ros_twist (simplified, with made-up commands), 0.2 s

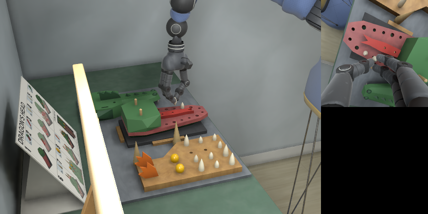R 662 -214 115, 7 11 -99, 88 45 11, 0, tips 0 -12 176, 15 14 179, -15 5 175. Base. Camera 870 1090 809, -10 -87 -49, -99 13 -3

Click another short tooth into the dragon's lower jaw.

twist: {linear: {x: 0.000, y: -0.015, z: -0.053}, angular: {x: 0.00, y: 0.00, z: 0.00}}
gripper: {position: 0.000}
thumb: {thumb_x: 0.000, thumb_y: 0.000, thumb_z: 0.000}
index: {index_x: 0.000, index_y: 0.000, index_z: 0.000}
middle: {middle_x: 0.000, middle_y: 0.000, middle_z: 0.000}
cmd_vel: {linear: {x: 0.000, y: 0.000}, angular: {z: 0.00}}
